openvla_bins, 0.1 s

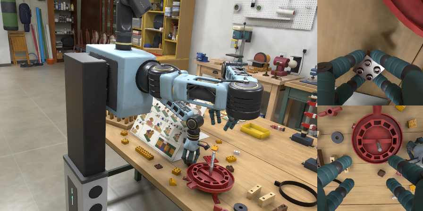R 259 75 1066, -8 94 33, -60 -31 74, 47, tips 19 -31 131, 19 31 131, -19 31 131, -19 -31 131. L 160 287 1339, -7 94 33, -58 23 -78, 6, tips 19 8 131, 19 -14 131, -19 -14 131, -19 11 131. Base. Camera 1501, 7 -94 -33

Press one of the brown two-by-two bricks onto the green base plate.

128 128 128 128 128 128 108 128 128 128 128 128 128 128 128 128 128 128 128 129 111 122 128 128 128 0 128 128 128 128 128 128 128 128 128 128 128 128 128 128 128
